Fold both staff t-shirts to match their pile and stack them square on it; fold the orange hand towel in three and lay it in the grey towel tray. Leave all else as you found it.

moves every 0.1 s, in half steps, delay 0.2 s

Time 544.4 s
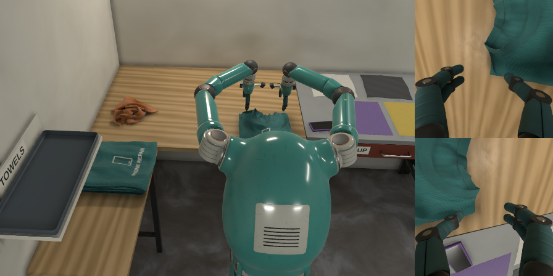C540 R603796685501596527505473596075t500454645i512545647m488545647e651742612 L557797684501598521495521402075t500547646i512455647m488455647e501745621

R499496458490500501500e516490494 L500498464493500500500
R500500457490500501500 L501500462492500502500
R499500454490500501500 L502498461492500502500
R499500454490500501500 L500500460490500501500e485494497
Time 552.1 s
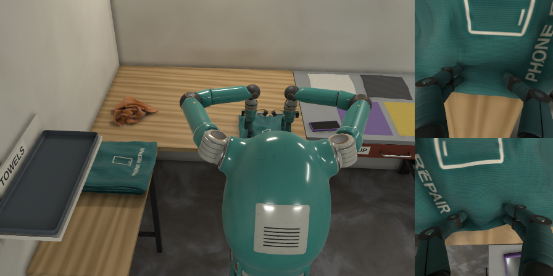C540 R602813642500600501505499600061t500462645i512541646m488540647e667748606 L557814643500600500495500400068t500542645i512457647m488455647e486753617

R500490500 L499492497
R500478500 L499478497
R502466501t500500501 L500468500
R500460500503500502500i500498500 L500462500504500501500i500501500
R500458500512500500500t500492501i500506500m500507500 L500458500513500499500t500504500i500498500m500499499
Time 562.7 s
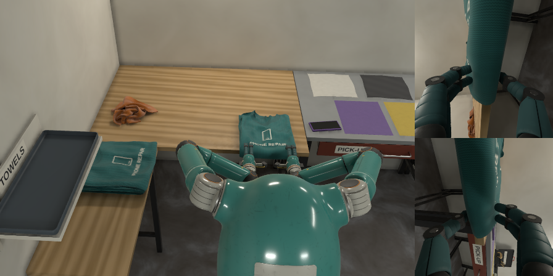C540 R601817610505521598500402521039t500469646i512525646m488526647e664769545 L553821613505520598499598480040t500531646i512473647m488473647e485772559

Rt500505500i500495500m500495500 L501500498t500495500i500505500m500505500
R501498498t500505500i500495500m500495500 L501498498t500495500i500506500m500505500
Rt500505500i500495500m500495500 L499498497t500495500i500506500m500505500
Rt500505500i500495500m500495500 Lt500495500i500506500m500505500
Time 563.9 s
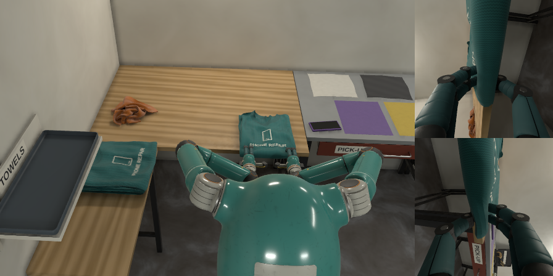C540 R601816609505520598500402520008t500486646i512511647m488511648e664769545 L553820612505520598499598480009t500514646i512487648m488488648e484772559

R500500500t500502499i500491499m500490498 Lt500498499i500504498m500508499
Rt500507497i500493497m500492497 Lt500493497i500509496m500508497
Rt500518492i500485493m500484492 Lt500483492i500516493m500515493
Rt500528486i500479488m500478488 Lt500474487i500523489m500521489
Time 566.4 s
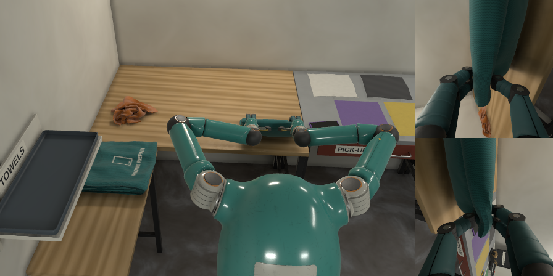C540 R602772617505540592502408540003t500487646i512508648m488508648e670736542 L554776620506541591497591459003t500510646i512489648m488490648e477739559

R506432506494500501500e504458486 L506432506494498501500e508474498
R508432503e503460485 L508432503496500499500e505458496
R509436501497500501500e502468487 L507436500496500499500
R508432498497500501500 L508428498
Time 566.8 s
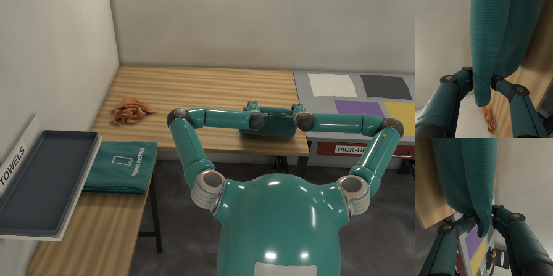C540 R604760618505544590503410544003t500487646i512508648m488508648e671727539 L555763621505544589497590456003t500510646i512489648m488490648e479731558

R512434496 L512434496497500501500
R514434497498500499500 L514434497
R514436497498500499500 L515434495
R517438497497500501500 L513438494497500501500e517464492
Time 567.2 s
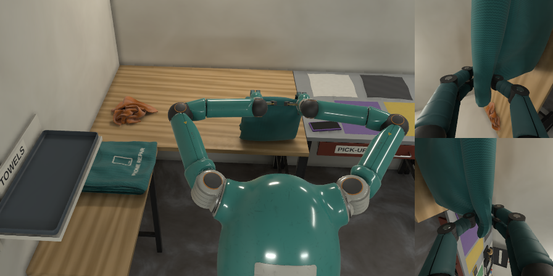C540 R606746617505545589503411545003t500487646i512508648m488508648e672722536 L557748621505546589497589454004t500510646i512489648m488490648e481723557

R515440495 L513440494
R515440495e502472482 L516440494
R516444494 L516444494
R517444492 L515446491
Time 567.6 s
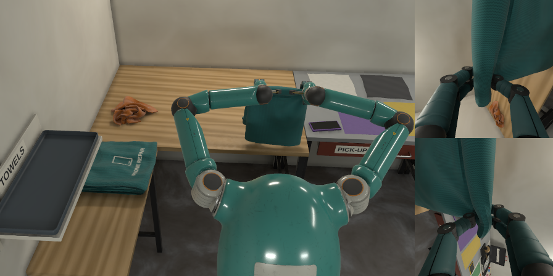C540 R609731616504547588503412547003t500487646i512508648m488508648e673716532 L561734620505547588497588453003t500510646i512489648m488490648e485716555

R515450491 L517448489
R517450492 L517450489
R518454490 L517454489e523472491
R518456488 L518458488
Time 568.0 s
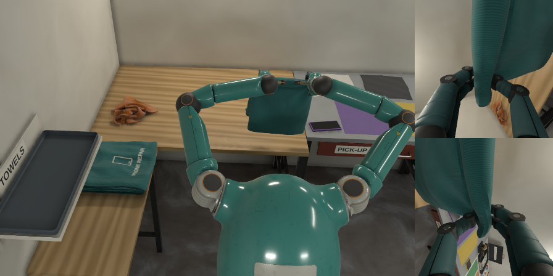C540 R612721614504547588503412547003t500487646i512508648m488508648e674713529 L564723618505547588497588453003t500510646i512489648m488490648e489711554

R516458487 L518458488
R517462489 L517462489
R517464489 L515464488
R514470490 L515468488
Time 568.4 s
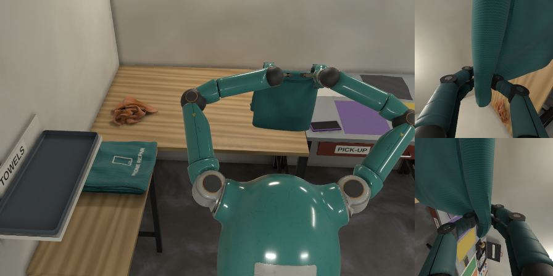C540 R616712612504547588503412547003t500487646i512508648m488508648e675710526 L568714615505547588497588453003t500510646i512489648m488490648e494706552

R509482494 L510482492
hold
R500498500
hold
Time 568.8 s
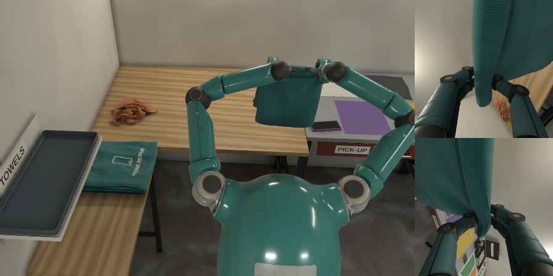C540 R619707610504547588503412547003t500487646i512508648m488508648e676710525 L571709614505547588497588453003t500510646i512489648m488490648e497704552

hold
hold
hold
hold
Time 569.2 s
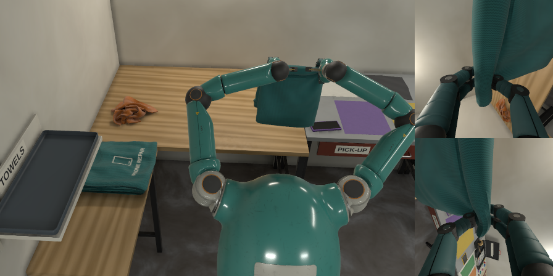C540 R619706610504547588503412547003t500487646i512508648m488508648e676709525 L570709614505547588497588453003t500510646i512489648m488490648e497704552

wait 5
L500498500
R500500500 B501500501
B502498505
B504496512
B506493520
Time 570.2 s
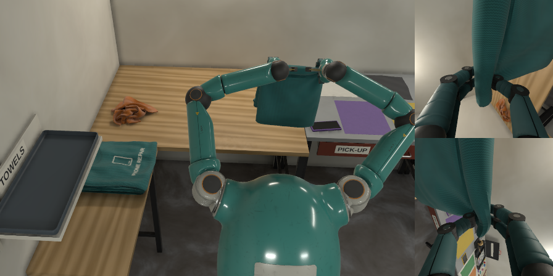C540 R618706611504547588503412547003t500487646i512508648m488508648e676709526 L570709614505547588497588453003t500510646i512489648m488490648e497704552

B508491526
B510489532
B512487539
B513485545
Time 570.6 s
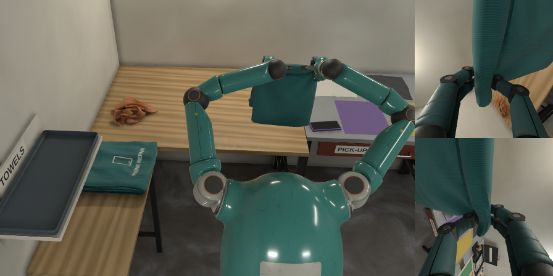C540 R611706617497547588499412547003t500487646i512508648m488508648e674709537 L562709617498547588501588453003t500510646i512489648m488490648e494704549

B515484551
L500500500 B517482556
B519480561
B521479566
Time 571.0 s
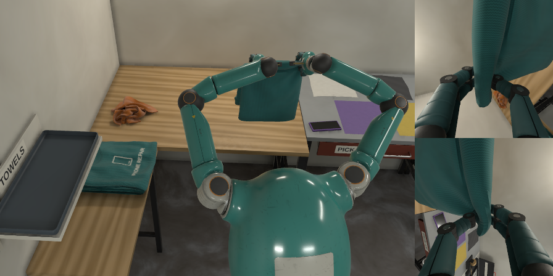C540 R594706629484547587492412546003t500487646i512508648m488508648e669709559 L546709621485547587508588453003t500510646i512489648m488490648e488704544

B523477570
B524476574
B524476577
B525475580
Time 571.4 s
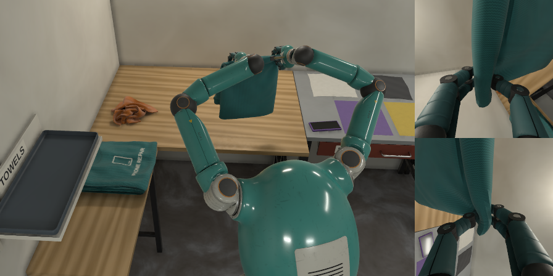C540 R571706640469547583484412544003t500487646i512508648m488508648e655709588 L525709624470547583516588456003t500510646i512489648m488490648e482704536

B526474582
B527473584
B527473585
B527473585
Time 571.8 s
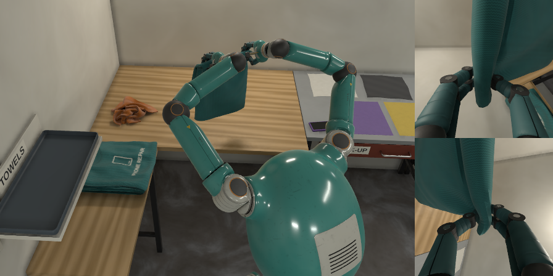C540 R534706648448547571473412538003t500487646i512508648m488508648e632709618 L495709620448547572527588461003t500510646i512489648m488490648e477704525

B527473585
B527473585
B527474584
B526474582
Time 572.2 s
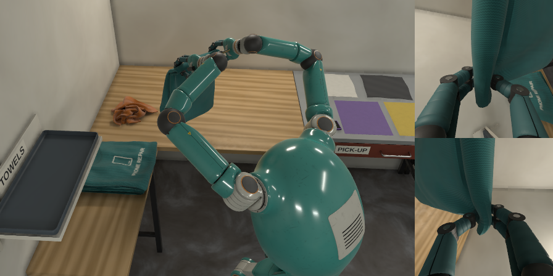C540 R499706646431547556464412530003t500487646i512507648m488508648e602709642 L468709609432547556536588470003t500510646i512489648m488490648e475704513

B525475580
B524476577
B523476574
B522477570
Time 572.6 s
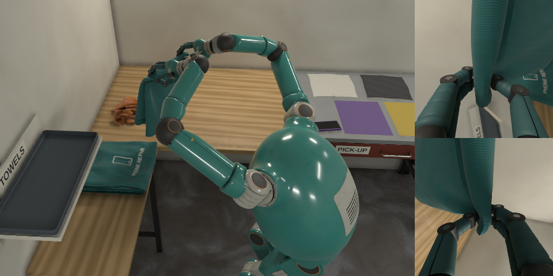C540 R471707638421547540458412522003t500487646i512507648m488508648e568709656 L448709595422547540542588478003t500510646i512489648m488490648e475704501

B521479565
B519480561
B517482556
B516484551
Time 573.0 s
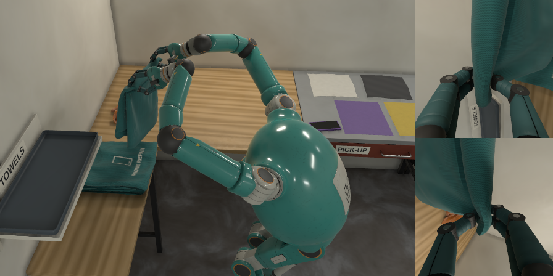C540 R443707622414547521454412512003t500487646i512507648m488508648e538709662 L431709575415547522546588488003t500510646i512489648m488490648e478704491

B514485545
B512487539
B510489532
B508491526
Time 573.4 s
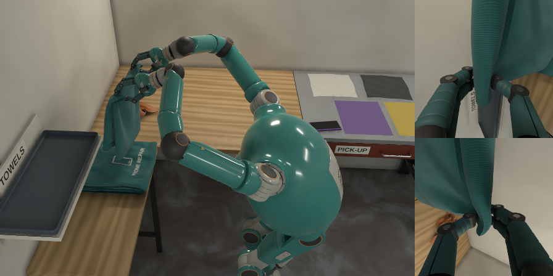C540 R428707610412547509453412505003t500487646i512507648m488508648e516709663 L423709562412547509547588494003t500510646i512490648m488490648e481704485

B505494519
B503496513
hold
hold
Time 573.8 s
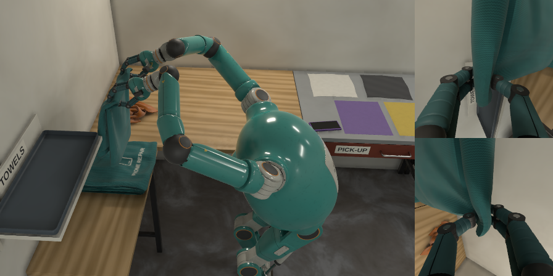C540 R423707604412547503453412502003t500487646i512507648m488508648e507709662 L420709555412547504547588497003t500510646i512490648m488490648e483704482

hold
hold
hold
hold
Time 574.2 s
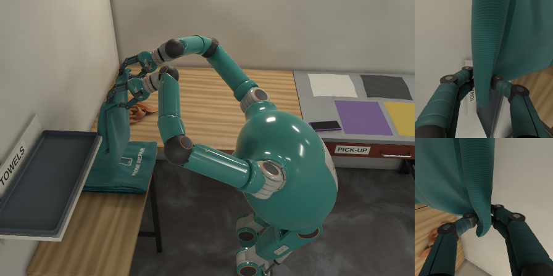C540 R423706604412547503453412502003t500487646i512507648m488508648e507709662 L420709555412547504547588497003t500510646i512490648m488490648e483704482

hold
hold
hold
hold
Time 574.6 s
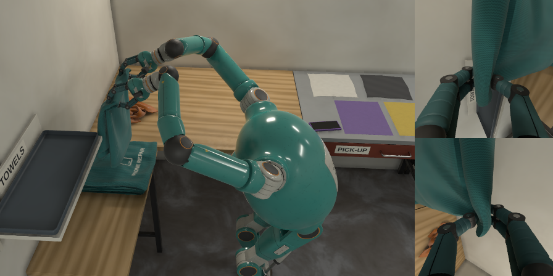C540 R423706604412547503453412502003t500487646i512507648m488508648e507709662 L420709555412547504547588497003t500510646i512490648m488490648e483704482

hold
hold
hold
hold
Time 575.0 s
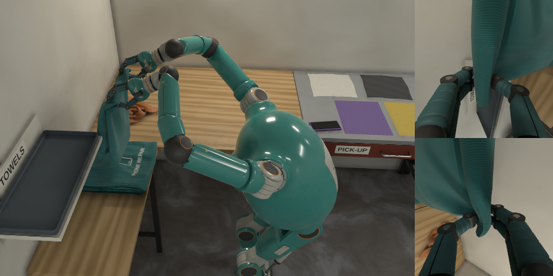C540 R423706604412547503453412502003t500487646i512507648m488508648e507709662 L420709555412547504547588497003t500510646i512490648m488490648e483704482

hold
hold
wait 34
R490500501 L490500501
R479500503 L480500501
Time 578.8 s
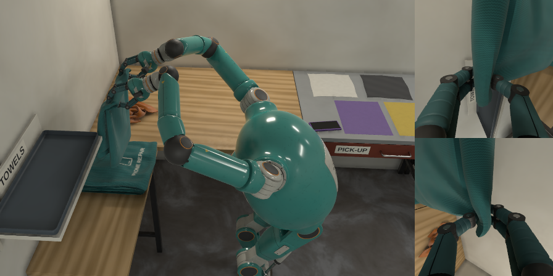C540 R423706604412547503453412502003t500487646i512507648m488508648e507709662 L420709555412547504547588497003t500510646i512490648m488490648e483704482

R472502503501500503500 L472502503501500503500
R472502503 L472502503
R471502505 L472502503
R469502503501500503500 L469500503501500503500
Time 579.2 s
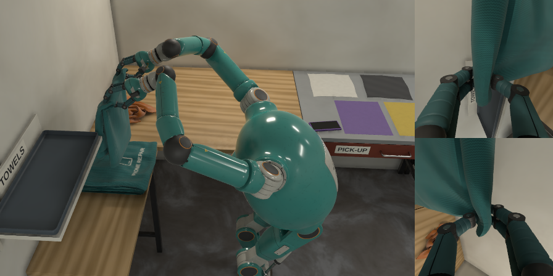C540 R418707604411546503454411502003t500487646i512507648m488508648e505710661 L415709555412546504546589498003t500510646i512490648m488490648e482705484

R467502502 L466502504
R465502503501500503500 L465502503501500503500
R462502504501502503500 L465502503
R462504504 L462502504501502503500
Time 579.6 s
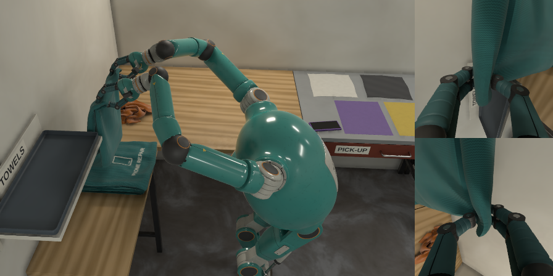C540 R410707605411545503455411502003t500487646i512507648m488508648e502712659 L407710556411545504545589498003t500510646i512490648m488490648e481707486

R462504504501500503500 L460504502502500504500
R460504502502500504500e487502487 L460504502502500504500e497506512
R459506504502500504500e487500484 L459504504499500504500
R457504503 L457502503499500504500
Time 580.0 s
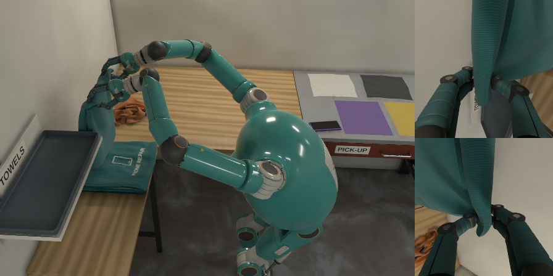C540 R401708605410543505457410502003t500487646i512507648m488508648e499713655 L399711557410543505543590498003t500510646i512490648m488490648e479709489

R455506504499500504500 L456506502
R450506503 L453506502501500503500
R449508505499500504500 L450508503501500506500
R450508503501500506500 L449510505
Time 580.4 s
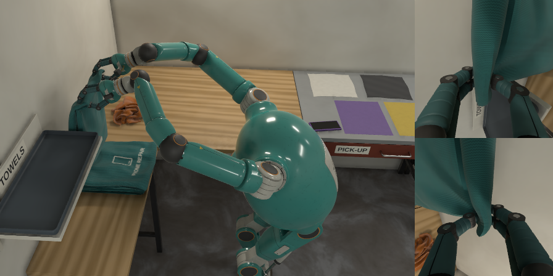C540 R391709606409541505459409502003t500487646i512507648m488508648e495714651 L389712558409542504542591498003t500510646i512490648m488490648e478712494

R452512504 L450512503499500504500
R456514502501500503500 L456512502499500504500
R465514503499500504500 L463516502
R472518503 L472518503501500503500
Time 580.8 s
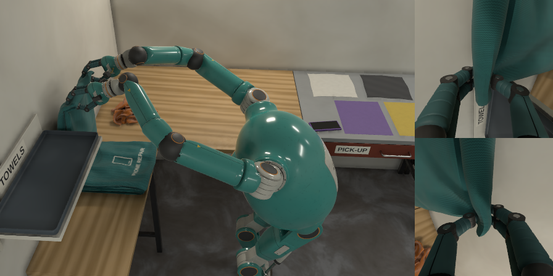C540 R381712607408539505461408502003t500487646i512507648m488508648e490717646 L378714558408539504539592498003t500510646i512490648m488490648e477715500

R477528502e493506493 L477526502
R483536501 L483538501500500500500
R490542501501500498500 L488544500501500498500
R494548501 L494546501e492516490
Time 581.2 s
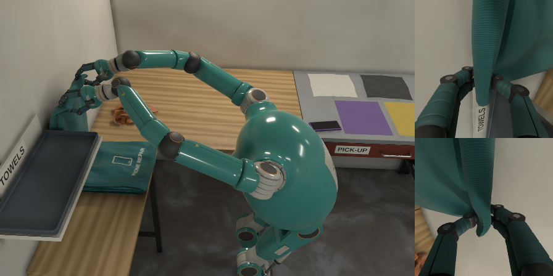C540 R376716607408538505462407502003t500487646i512507648m488508649e488719644 L373719559408538504538592498003t500510646i512490648m488490648e476719503

R504544501501498496500 L503542499501500496500e495510485
R514538500499498494500 L513538499e494510480
R520536499499500494500 L520536499501500496500e494510477
R523532498501500496500 L523532498501500496500
